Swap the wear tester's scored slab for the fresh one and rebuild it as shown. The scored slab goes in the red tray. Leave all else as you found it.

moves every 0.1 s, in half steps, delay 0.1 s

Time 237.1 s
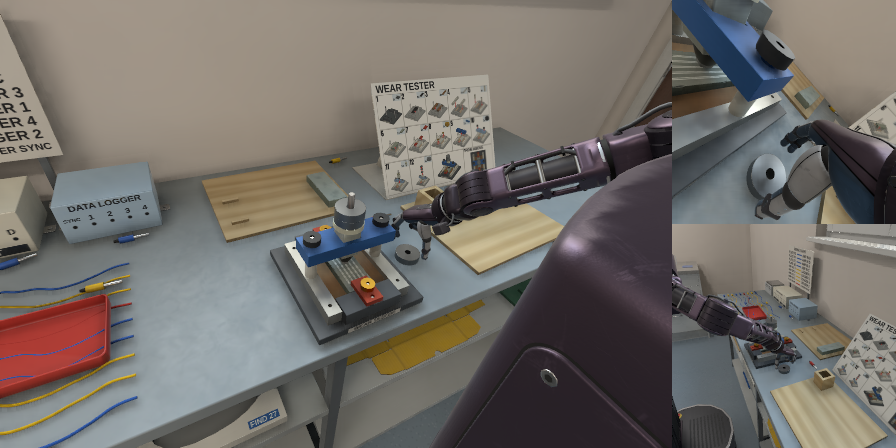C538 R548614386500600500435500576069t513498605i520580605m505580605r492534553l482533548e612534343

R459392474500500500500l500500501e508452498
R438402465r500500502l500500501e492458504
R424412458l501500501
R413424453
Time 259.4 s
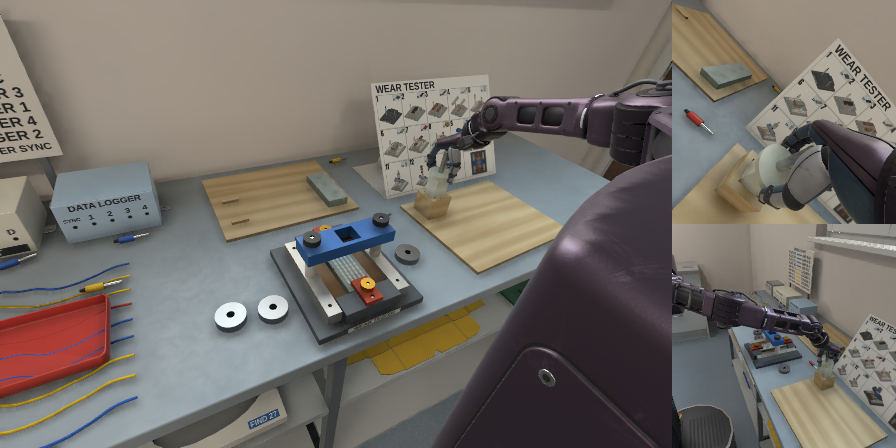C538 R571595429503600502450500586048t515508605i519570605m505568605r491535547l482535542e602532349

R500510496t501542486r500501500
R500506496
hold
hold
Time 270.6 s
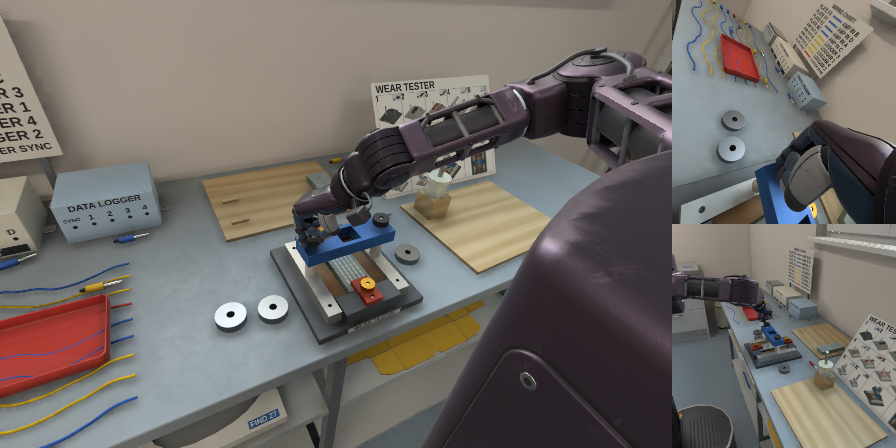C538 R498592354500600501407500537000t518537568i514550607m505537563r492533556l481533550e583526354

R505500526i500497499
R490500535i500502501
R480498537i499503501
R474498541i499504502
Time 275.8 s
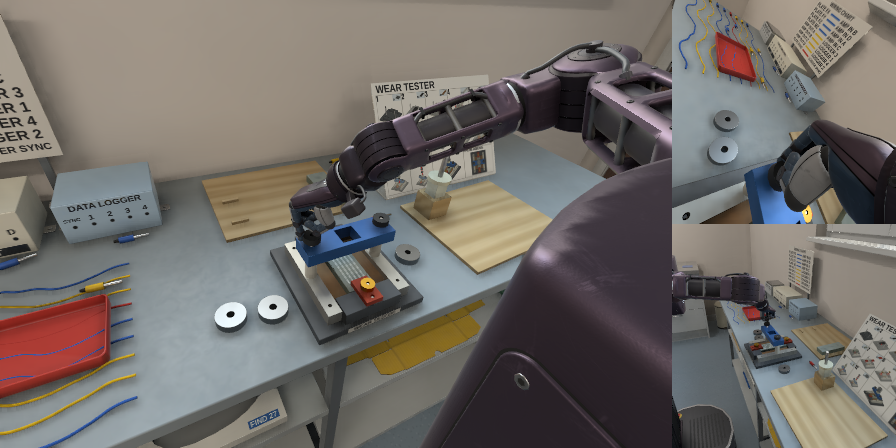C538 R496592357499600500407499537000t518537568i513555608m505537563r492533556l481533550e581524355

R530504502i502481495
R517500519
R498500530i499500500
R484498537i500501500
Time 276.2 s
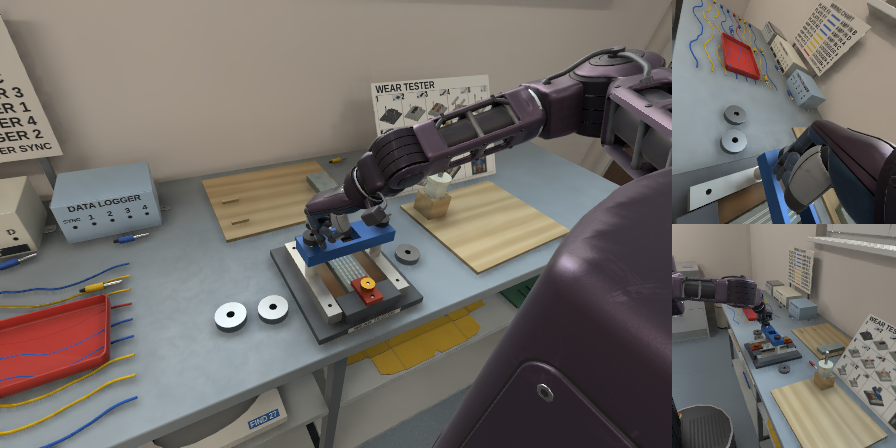C538 R502592355500600500407500537000t518537567i515537604m505537563r492533556l481533550e586524354

R476498539i500502501e474484503
R470498542i499505502
R464502532i498510505
R461502518i498511505
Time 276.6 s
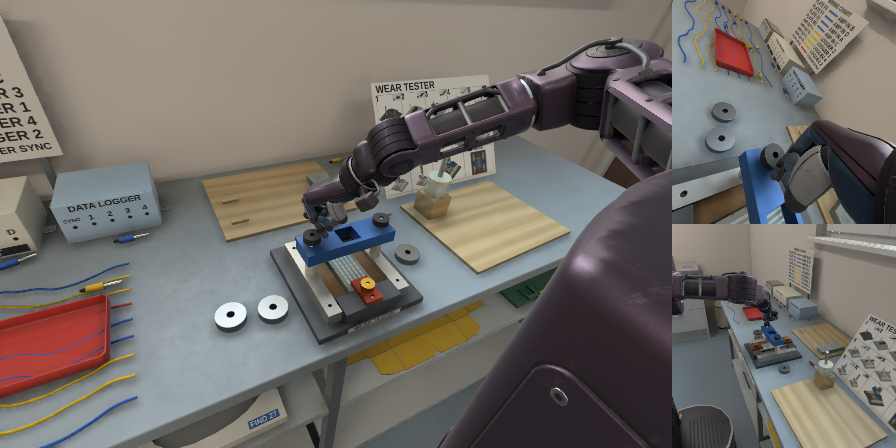C538 R500592363500600500407500538000t517536568i517528599m505537563r492533556l481533550e583522354

R468502496i498512505
R485500481i499508502
R502498466i499503501
R514498457
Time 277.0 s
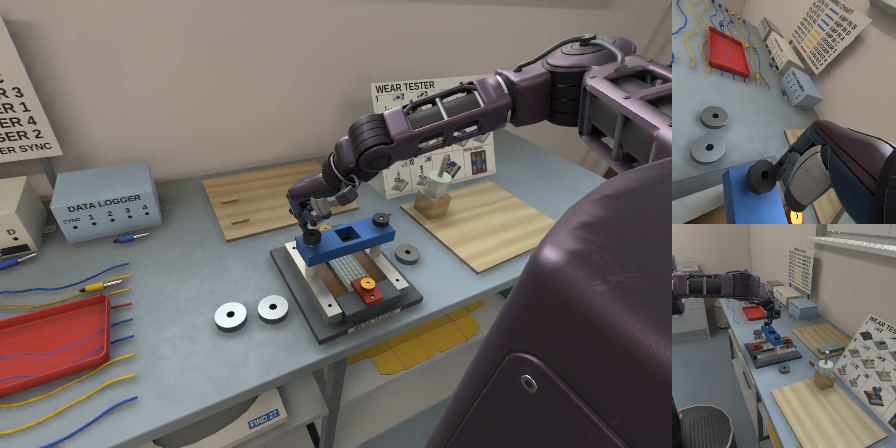C538 R494592364500600500407500537000t518537568i515539604m505537563r492533556l481533550e578522355

R519500453
R527502452i501496499
R534502464
R537502482i501489498
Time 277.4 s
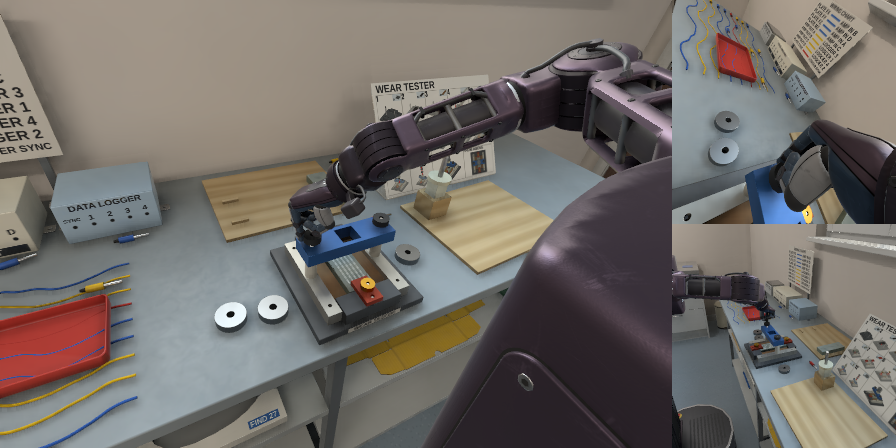C538 R496592356499600500407499537000t518537568i513552607m505537563r492533556l481533550e581524355

R528500504i501492498
R513500517i500496499
R496500528i500499500
R486500537e486486503
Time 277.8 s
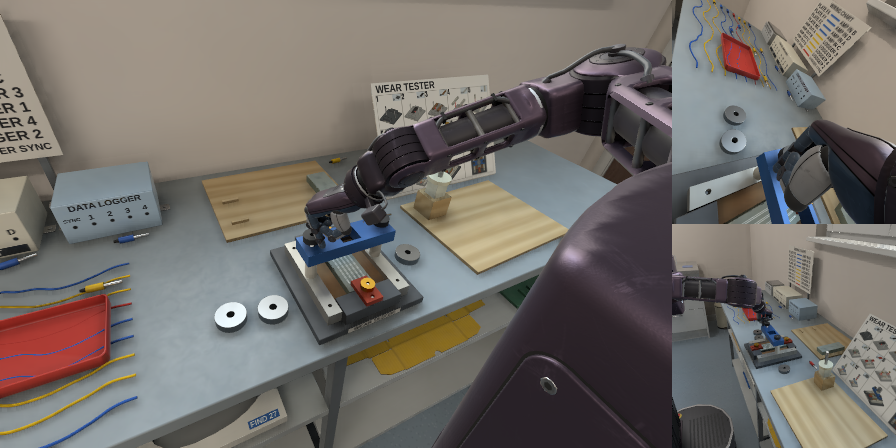C538 R502592355500600500407500537000t518537567i515539604m505537563r492533556l481533550e586524354

R478500541
R468500542i499505502
R462504530i499508503
R459502514i499508503
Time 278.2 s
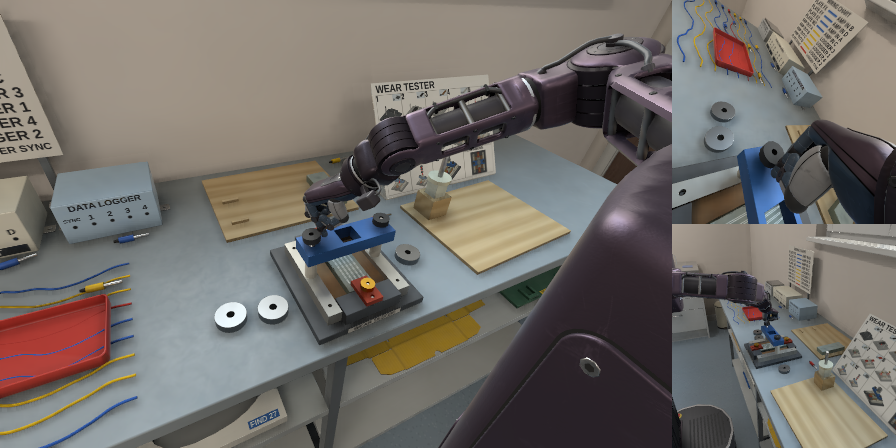C538 R500591363500600500407500538000t517536568i516533602m505537563r492533556l481533550e583522354

R474500495i499505502
R491498480i499503501
R504498466
R512500457i500499500
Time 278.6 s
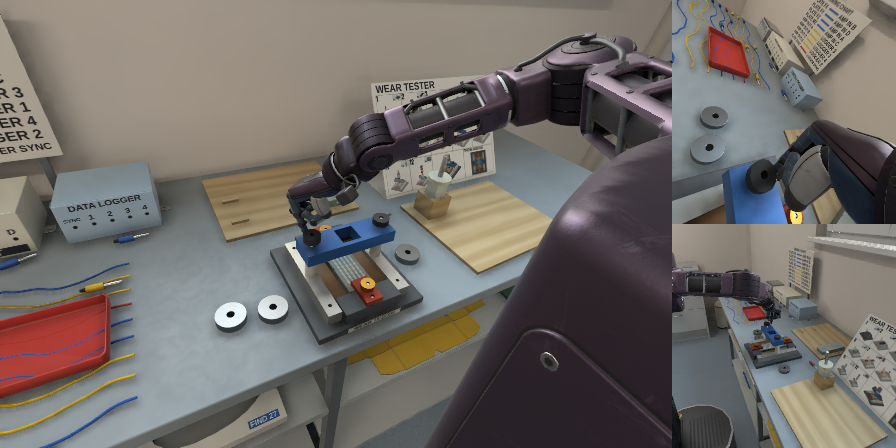C538 R494592364500600500407500537000t518537568i514541605m505537563r492533556l481533550e578522355

R518500455
R528502454i501496499
R538502462i501492498
R541500476i501489497
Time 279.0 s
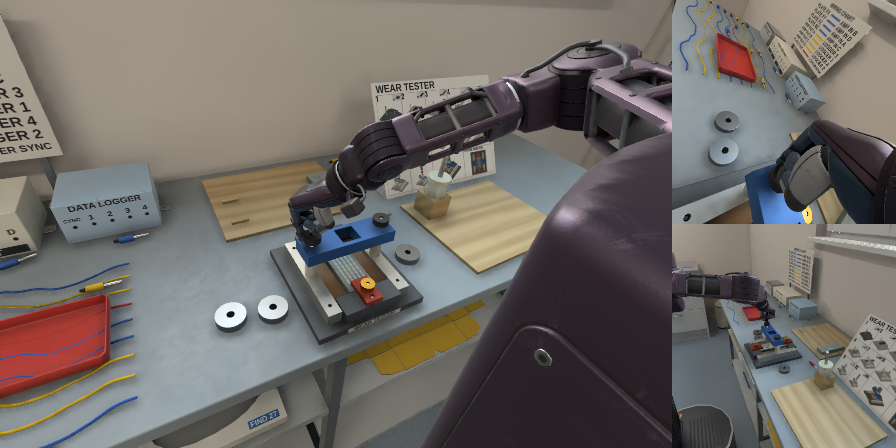C538 R495591356500600500407499537000t518537567i513551607m505537563r492533556l481533550e581524355

R526486491i501492497
R512470499i500499500e514472495
R519460525e530460492
R543462554i500501500e549460485
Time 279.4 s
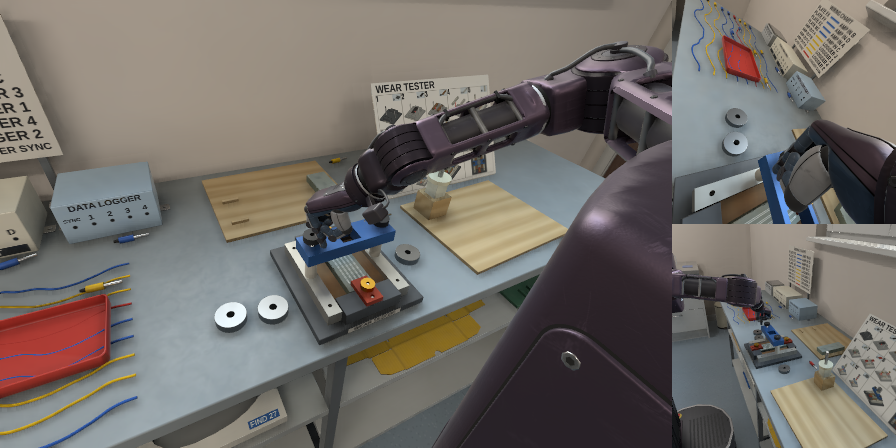C538 R502589353500600500407500538000t518537567i515538604m505537563r492533556l481533550e586522354

R566470579i500501501e565468480
R577486590e563480479
R577496594
R573502590
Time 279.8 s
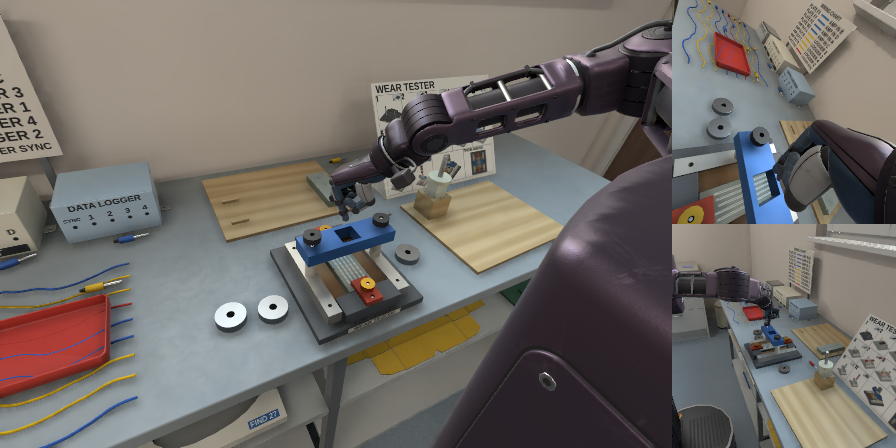C538 R513584367500600500407500537000t518537567i515539604m505537563r492533556l481533550e596516350

R560512575
R543518552
R523516527
hold
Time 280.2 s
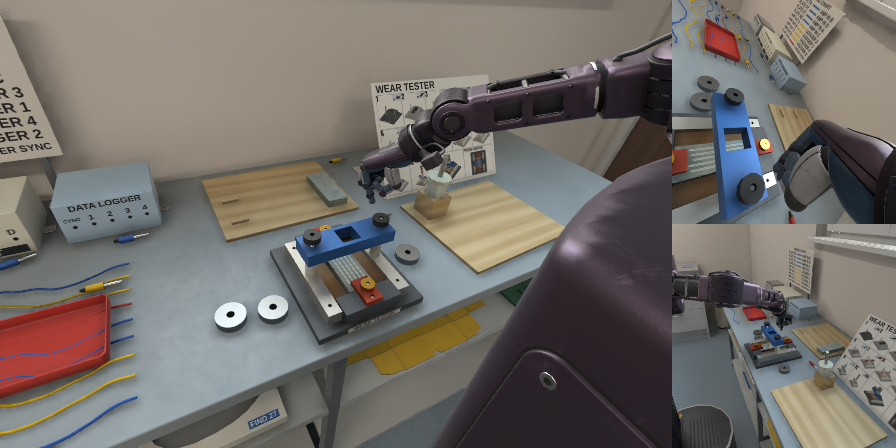C538 R525586381500600500407500537000t518537568i515540604m505537563r492533556l481533550e603518348

hold
hold
hold
R498512498
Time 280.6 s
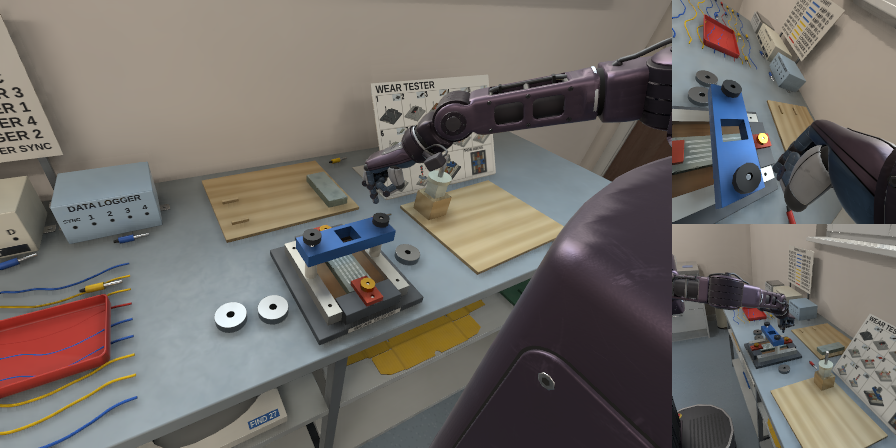C538 R526587383500600500407500537000t518537568i515540604m505537563r492533556l481533550e603519348

R496526498
R496534498
R498530496
R497518486e500500500
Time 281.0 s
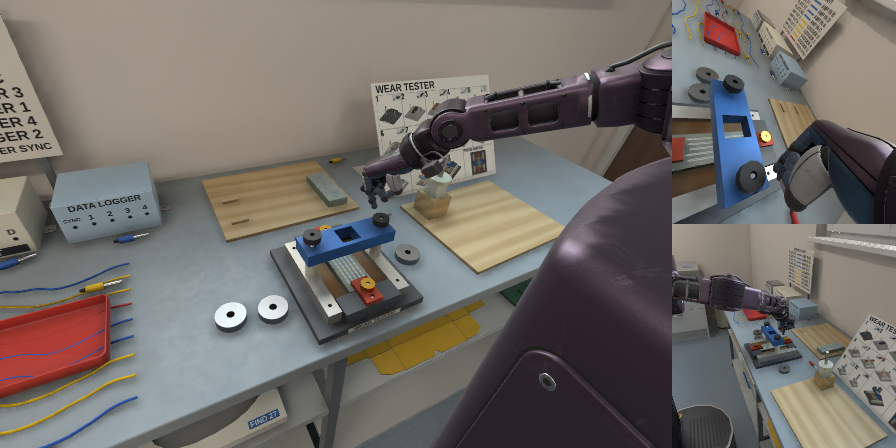C538 R526591383500600500407500537000t518537568i515540604m505537563r492533556l481533550e602521349

R496508472e504492498
R502500462
R510498455
R519498453i500501500e541516482
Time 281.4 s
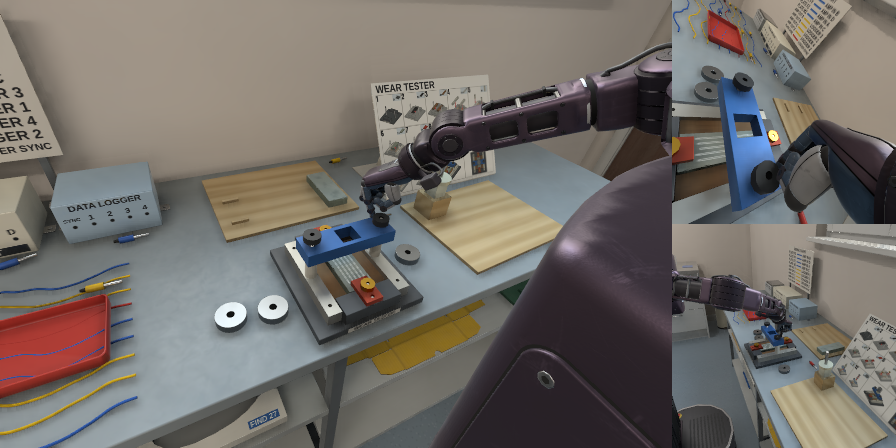C538 R525593379500600500407500537000t518537568i514542605m505537563r492533556l481533550e603520348

R527500452i501493498
R534502462i501488497
R535504478i502484496
R530504502i502483495
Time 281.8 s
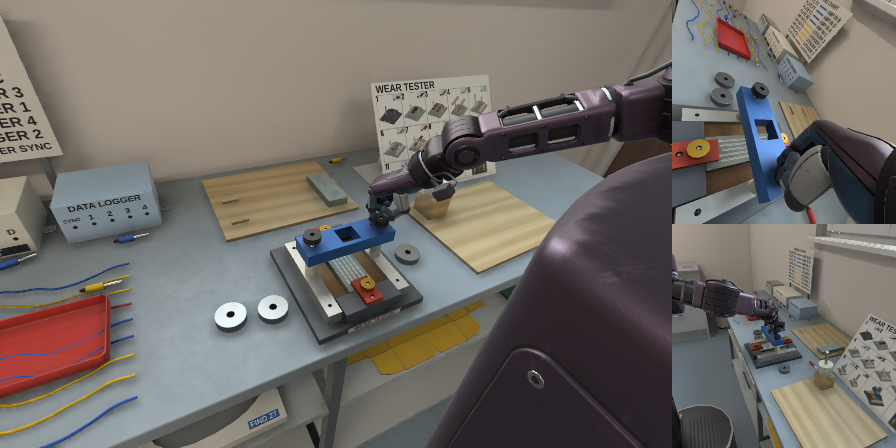C538 R528592371499600501407499537000t518537568i513552608m505537563r492533556l481533550e609523345

R517500519500500500500i501491497
R498498530i500501500
R484498537
R476498541i500502501
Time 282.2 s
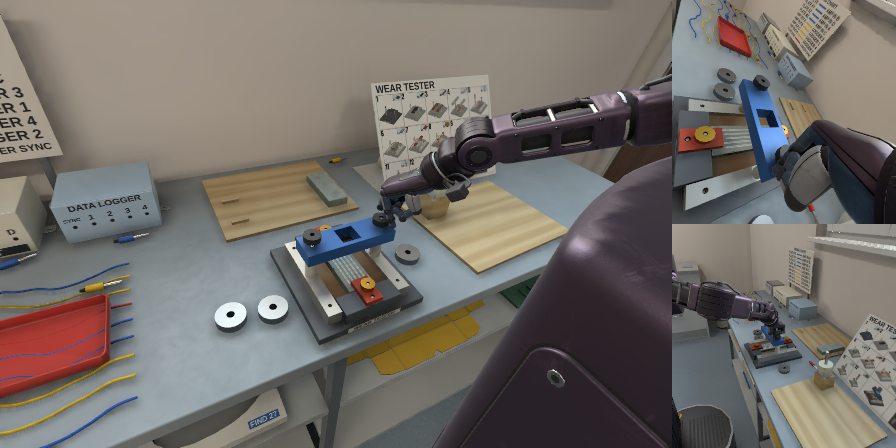C538 R533593374500600500407500537000t518537567i515536603m505537563r492533556l481533550e612523344

R468498544i499505502
R460500534i498508503
R457502518i498511505
R468502496
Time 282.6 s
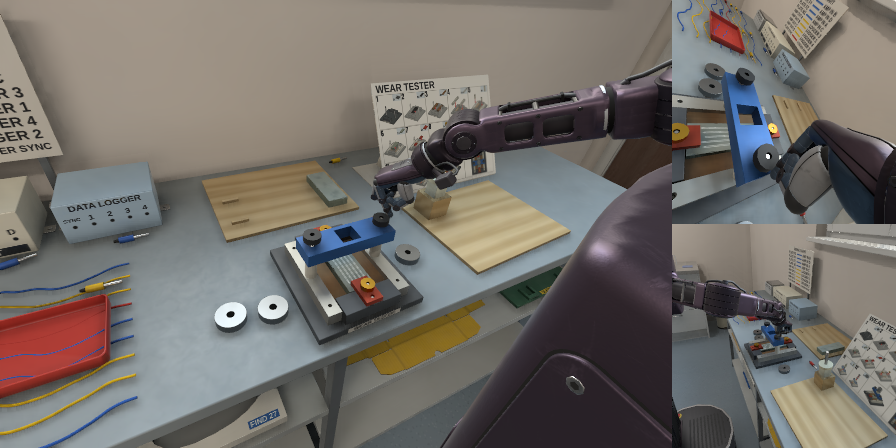C538 R530593381500600500407499537000t517536568i516531601m505537563r492533556l481533550e606523347

R485500481i498508503e494492502
R504498466i499503501
R514498457i500501500
R520498455i500498499
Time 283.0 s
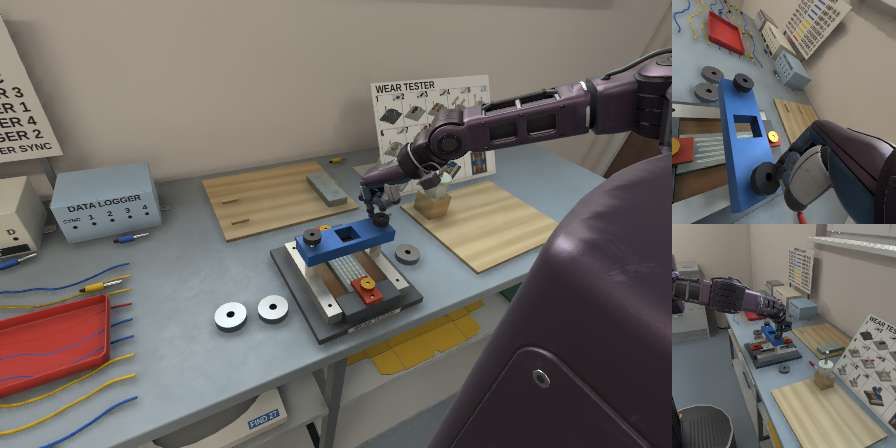C538 R525593379500600500407500537000t518537568i514542605m505537563r492533556l481533550e603522348

R526500455i501492498
R532500462i502487497
R535502476i503483496
R530502500i502482495
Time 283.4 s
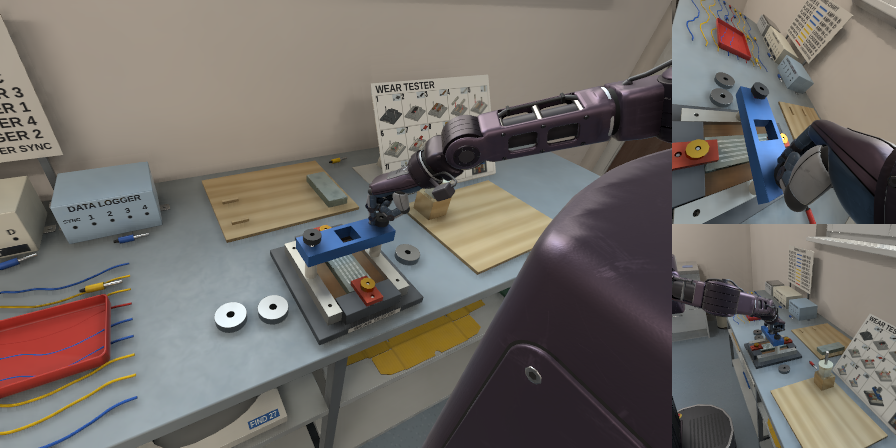C538 R528592371499600501407499537000t518537568i513553608m505537563r492533556l481533550e609522345

R517500519
R498500532i500501500
R484500537
R476498539
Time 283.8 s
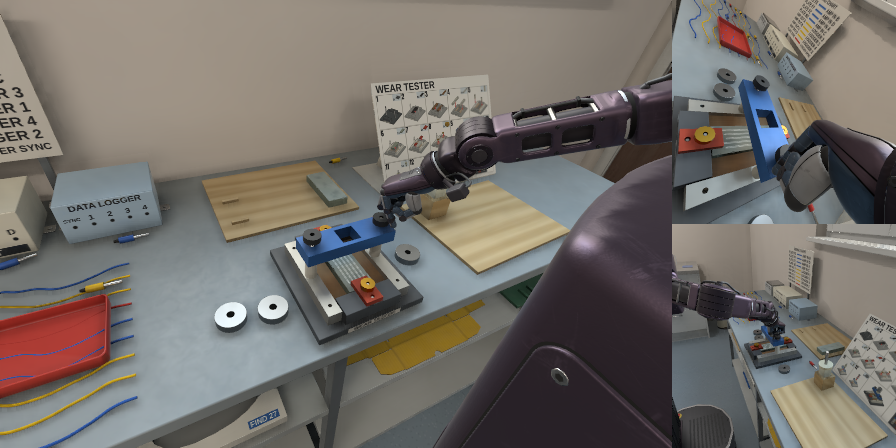C538 R533593374500600500407500537000t518537568i515535603m505537563r492533556l481533550e611522344

R470498542i498510504e461496520
R464502532e463492518
R461502518i497515507e467498516
R468502496i497517508e480502509
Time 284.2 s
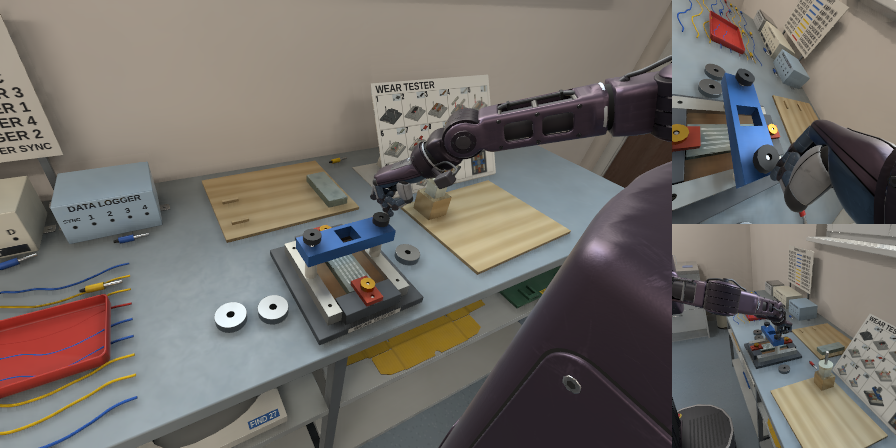C538 R530592381500600500407500537000t518537567i517528598m505537563r492533556l481533550e605521347

R483500479i498512504e494498502
R502498466i500501501
R514498457i501496499
R522498457i500496499
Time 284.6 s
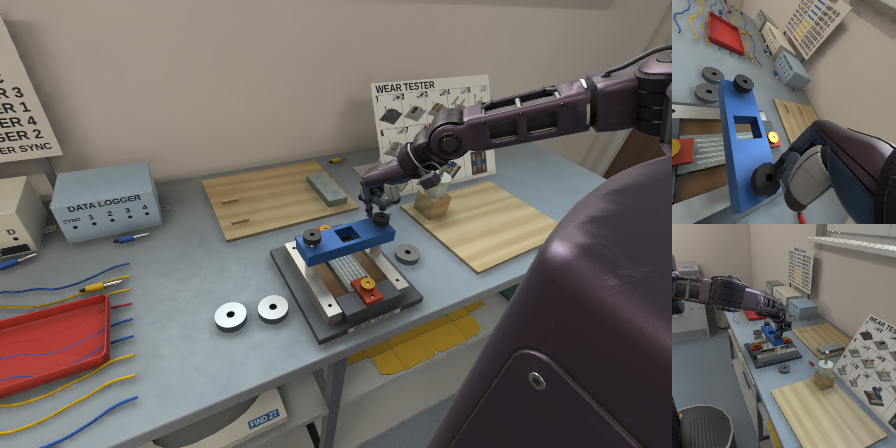C538 R525593379500600500407500537000t518537568i514544606m505537563r492533556l481533550e603521348

R526500455i501495499
R532502462i501491498
R537502476i502487497
R530502500i501486496
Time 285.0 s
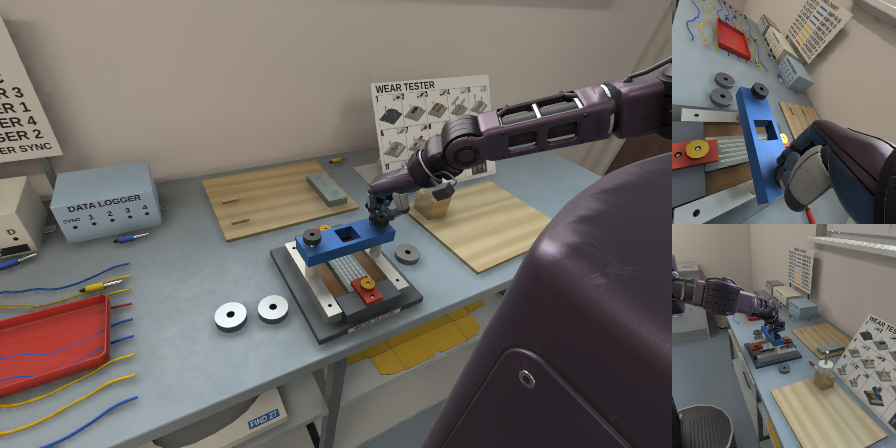C538 R528592371499600501407499537000t518537568i513553608m505537563r492533556l481533550e609521345

R515500519i501489497
R496500532
R484498539i500499500
R476498541i499504502
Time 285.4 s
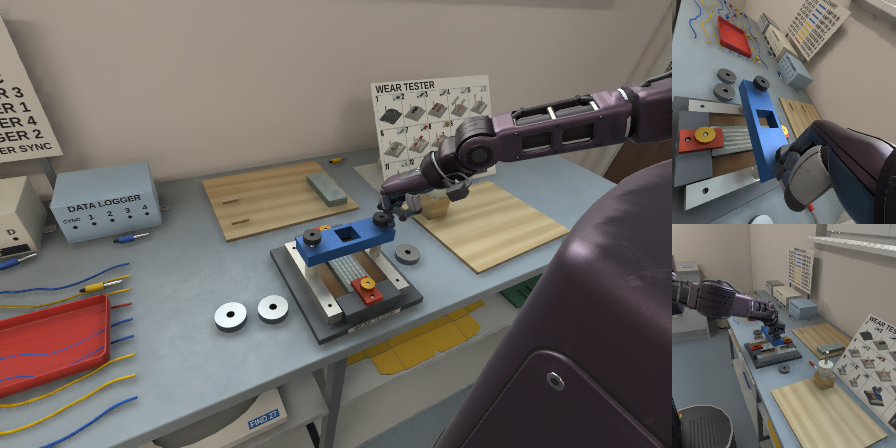C538 R533593374500600500407500537000t518537567i515536603m505537563r492533556l481533550e611522344

R468498542i499506503
R462500532i498509504e459496520
R457500518i498511505
R466502496i498510504
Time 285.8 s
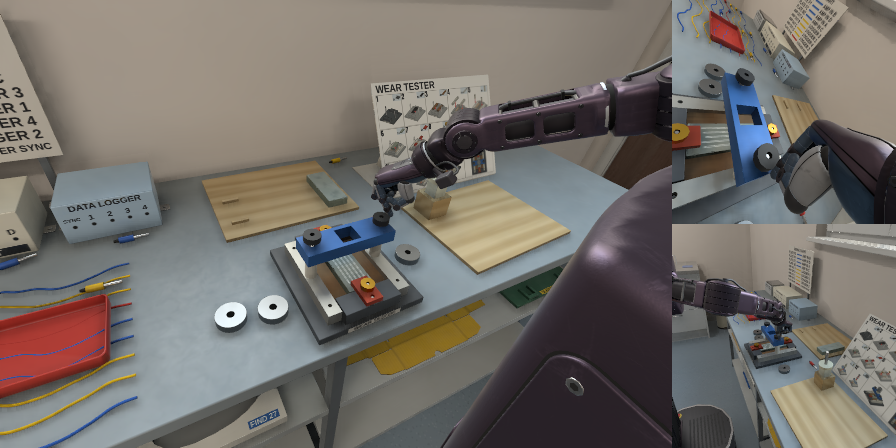C538 R530592381500600500407500537000t517536568i516531601m505537563r492533556l481533550e605521347

R485500481i499508503
R504498466i500502501
R514498457i500499500
R520498455i500498499
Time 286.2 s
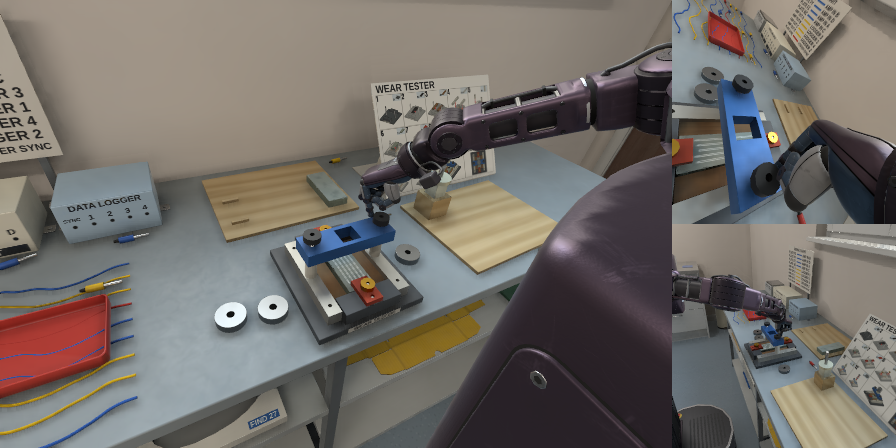C538 R525593379500600500407500537000t518537568i514543605m505537563r492533556l481533550e603521348

R525500453i500496499
R532502462i501490498
R535502476i502485497e537516480
R530502500i502484496e523510487
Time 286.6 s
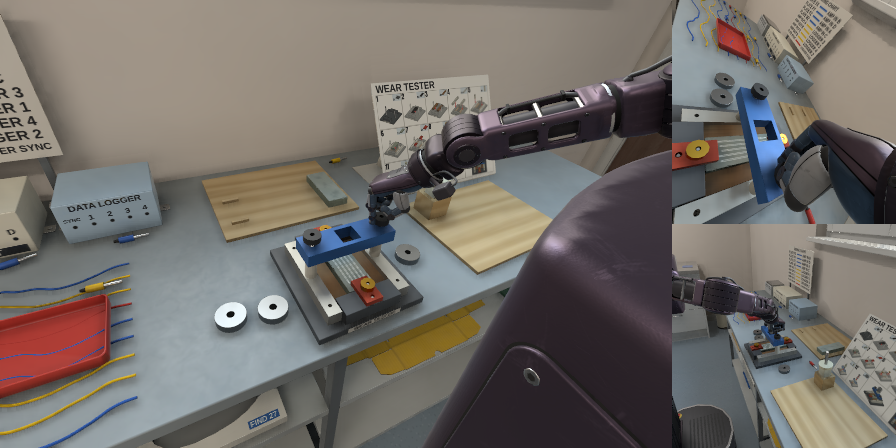C538 R528592371499600501407499537000t518537568i512554608m505537563r492533556l481533550e609521345

R519502521i502487496e508504496
R500498534
R484500537i500501500
R476498539
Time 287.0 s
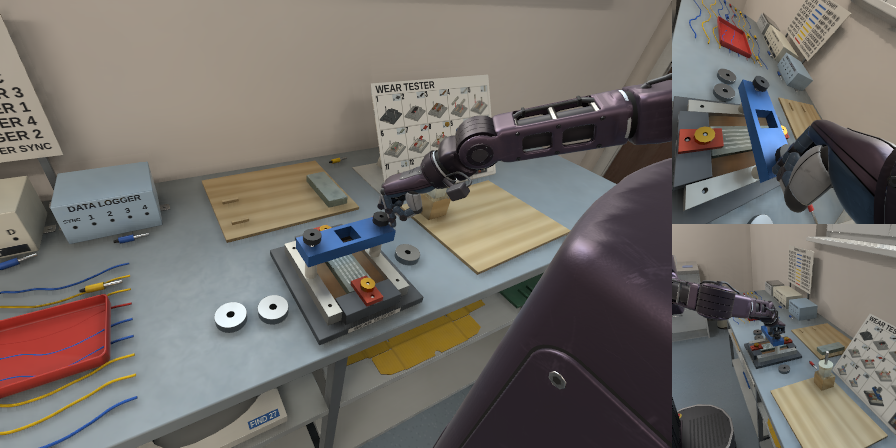C538 R533592374500600500407500537000t518537567i515537603m505537563r492533556l481533550e612522344

R468498542
R460500534
R455502520i498509504
R468502506i498508503
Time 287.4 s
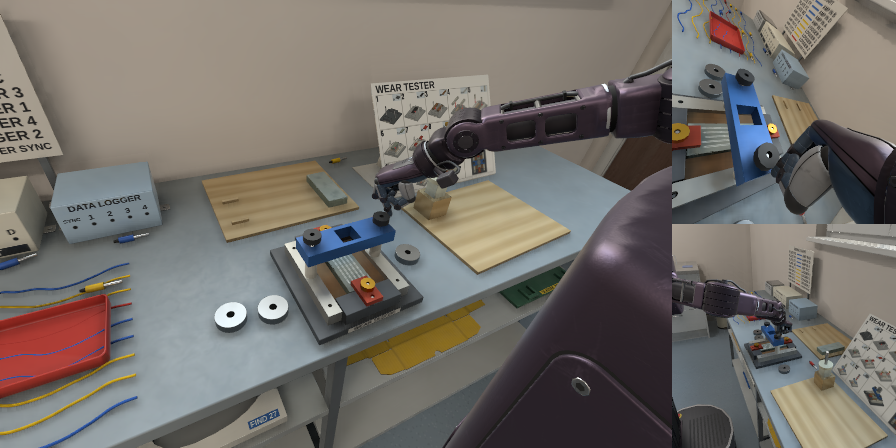C538 R530592381499600500407499537000t517535568i516534602m505537563r492533556l481533550e606522347

hold
Ri500502501
hold
Ri500499500
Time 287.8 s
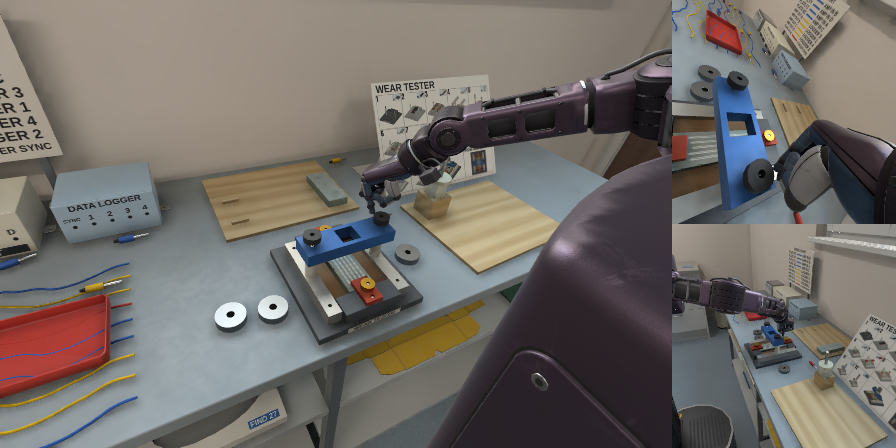C538 R526592382500600500407500537000t518537568i514541605m505537563r492533556l481533550e603522348

hold
R498498496
R495498488
R495498478
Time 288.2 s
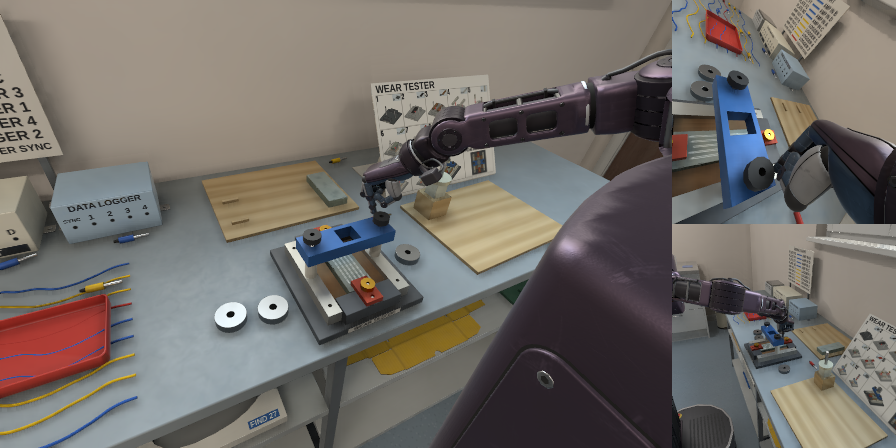C538 R526592382500600500407500537000t518537568i514540604m505537563r492533556l481533550e603522348

R500498466
R510498457
R519500453
R529500452i501496499
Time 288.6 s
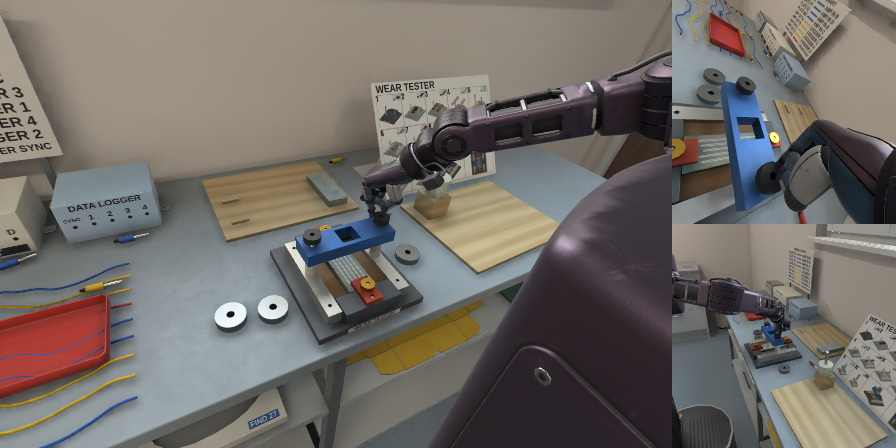C538 R526592378500600501407499537000t518537568i514546606m505537563r492533556l481533550e605522347

R536502462i502490498e537498480
R537502478i502486497
R530504502i501484496
R513500519
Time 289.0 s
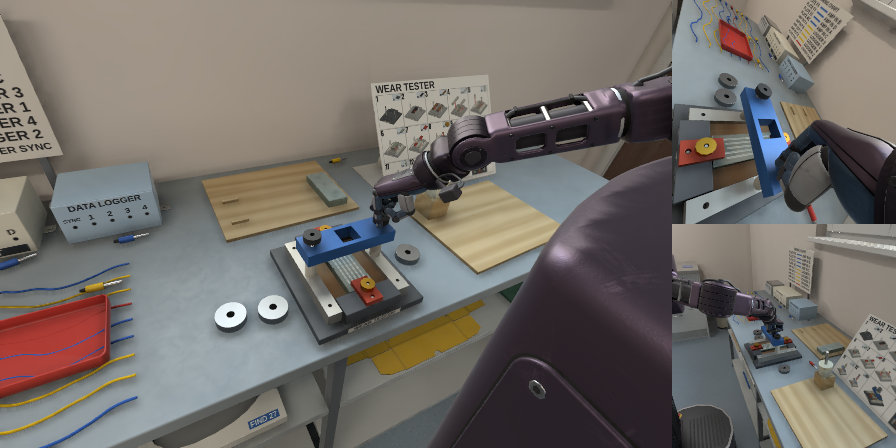C538 R531592370500600501407499537000t518537568i515545606m505537563r492533556l481533550e611522344

R496500530i500499500
R484498537
R476498539
R468498542i498509504
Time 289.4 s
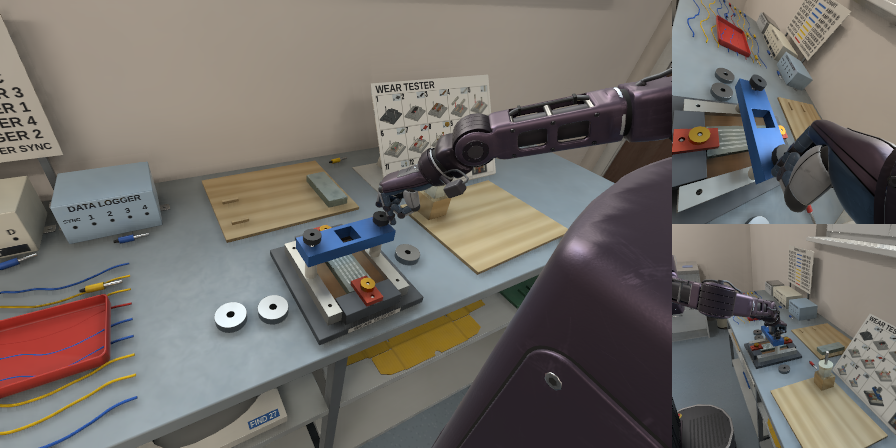C538 R532592375500600500407500537000t518536568i516532601m505537563r492533556l481533550e610522345

R460500534i498512505
R457502518i497515506
R466502496i497515506
R485498481i499505502e494494502
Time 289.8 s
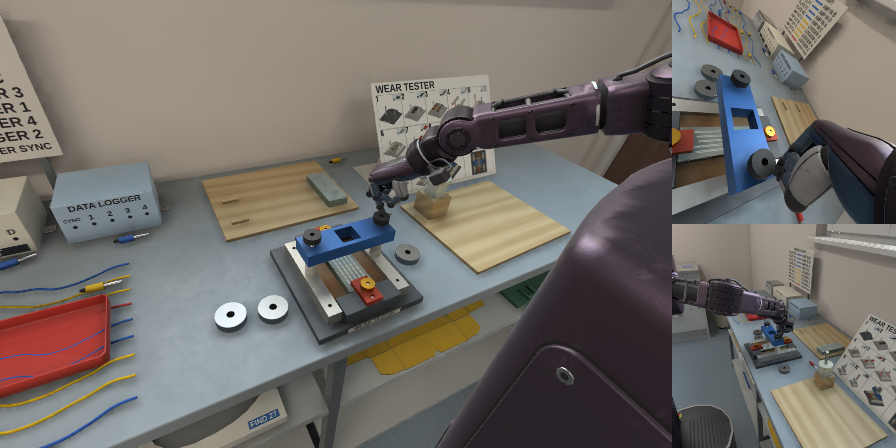C538 R527592382500600500407500537000t518537568i515539604m505537563r492533556l481533550e604522348

R504498466i500499500e514490493
R514498457i501496499e523490489
R522500455
R526500455i501493498
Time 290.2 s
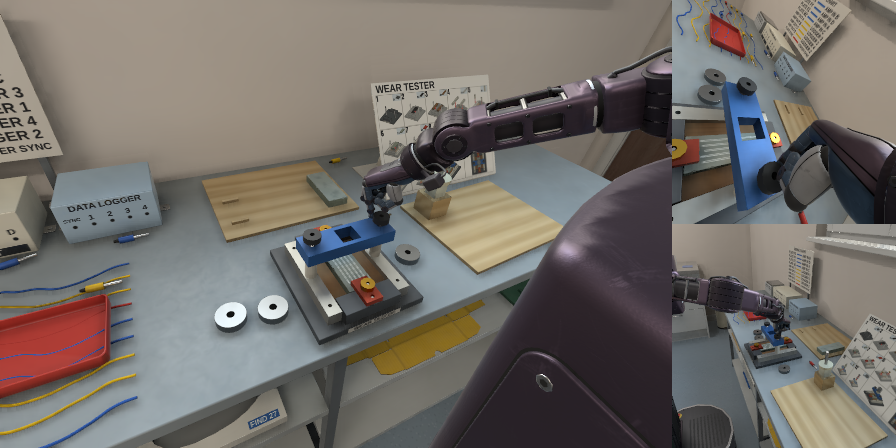C538 R526592377499600501407499537000t518537568i513547606m505537563r492533556l481533550e604521348

R534502462i501488497
R537502478i502484496
R530502500i502484496
R515500519i501493498
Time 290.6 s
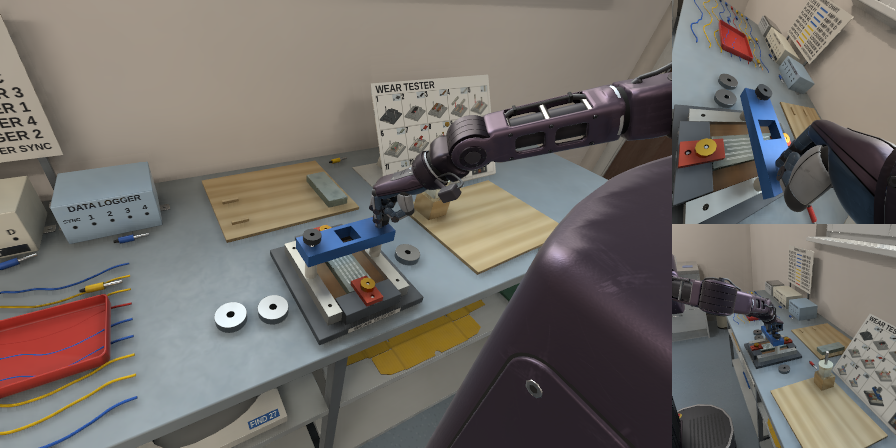C538 R530592370500600501407499537000t518537568i514544606m505537563r492533556l481533550e611521344

R496500530i500501500
R484498537i499503501
R476498541i500501500
R468496544i499505502
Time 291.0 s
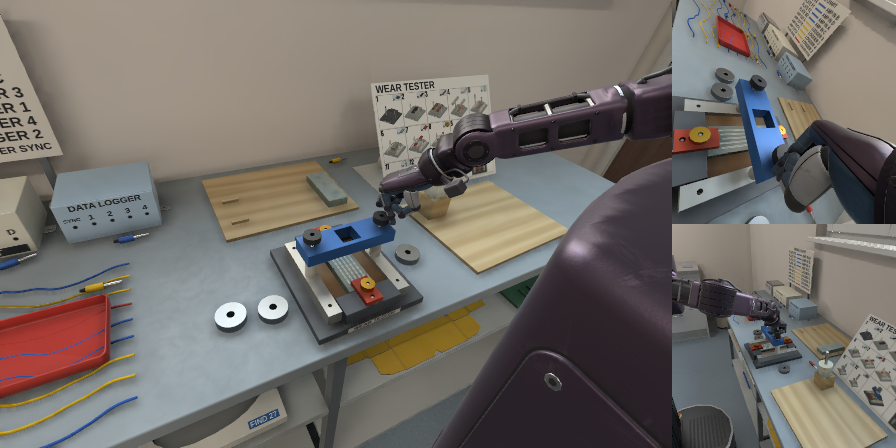C538 R533592375500600500407500537000t517536568i516533602m505537563r492533556l481533550e610521345

R460500536i498508503
R455500518i498510504
R466502496i498508503
R485500479i499505502
